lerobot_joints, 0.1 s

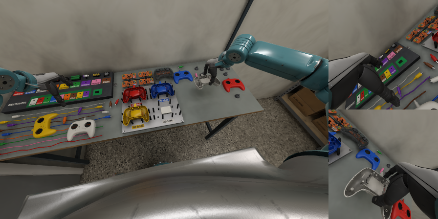R joints 74 63 -74 105 56 -67 48, 529 -327 104, -13 -1 -99, 99 -5 -13, 38, tips 15 12 125, 16 86 126, 6 43 64. L joints 37 56 -21 109 47 -78 28, 529 360 142, 1 0 -100, -100 0 -1, 96, tips 15 12 123, 21 -106 124, 4 -106 125. Torso joints 292. Base. Camera 140 -13 530, 50 -10 -86, -19 -98 0
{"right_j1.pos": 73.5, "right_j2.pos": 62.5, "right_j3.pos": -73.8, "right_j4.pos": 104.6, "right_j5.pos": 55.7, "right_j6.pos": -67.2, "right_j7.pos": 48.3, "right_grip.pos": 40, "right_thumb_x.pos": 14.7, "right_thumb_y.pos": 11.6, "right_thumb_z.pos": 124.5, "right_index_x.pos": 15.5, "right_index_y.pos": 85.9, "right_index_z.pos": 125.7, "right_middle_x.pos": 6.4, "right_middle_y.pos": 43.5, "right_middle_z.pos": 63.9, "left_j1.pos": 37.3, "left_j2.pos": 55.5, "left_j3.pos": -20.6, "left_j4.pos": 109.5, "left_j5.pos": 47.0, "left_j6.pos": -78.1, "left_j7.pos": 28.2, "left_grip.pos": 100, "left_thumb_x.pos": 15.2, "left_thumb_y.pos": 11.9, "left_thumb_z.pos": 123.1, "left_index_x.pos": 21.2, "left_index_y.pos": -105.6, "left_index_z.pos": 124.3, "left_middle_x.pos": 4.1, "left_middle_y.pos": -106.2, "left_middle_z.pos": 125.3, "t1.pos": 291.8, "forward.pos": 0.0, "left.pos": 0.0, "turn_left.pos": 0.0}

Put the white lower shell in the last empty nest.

{"right_j1.pos": 72.9, "right_j2.pos": 60.0, "right_j3.pos": -74.5, "right_j4.pos": 113.1, "right_j5.pos": 49.7, "right_j6.pos": -72.0, "right_j7.pos": 58.7, "right_grip.pos": 24, "right_thumb_x.pos": 15.9, "right_thumb_y.pos": 21.5, "right_thumb_z.pos": 123.5, "right_index_x.pos": 16.1, "right_index_y.pos": 76.2, "right_index_z.pos": 125.5, "right_middle_x.pos": 6.4, "right_middle_y.pos": 44.5, "right_middle_z.pos": 63.1, "left_j1.pos": 37.3, "left_j2.pos": 55.5, "left_j3.pos": -20.6, "left_j4.pos": 109.4, "left_j5.pos": 47.0, "left_j6.pos": -78.1, "left_j7.pos": 28.2, "left_grip.pos": 100, "left_thumb_x.pos": 15.2, "left_thumb_y.pos": 11.9, "left_thumb_z.pos": 123.1, "left_index_x.pos": 21.2, "left_index_y.pos": -105.6, "left_index_z.pos": 124.3, "left_middle_x.pos": 4.1, "left_middle_y.pos": -106.1, "left_middle_z.pos": 125.3, "t1.pos": 291.8, "forward.pos": 0.0, "left.pos": 0.0, "turn_left.pos": 0.0}
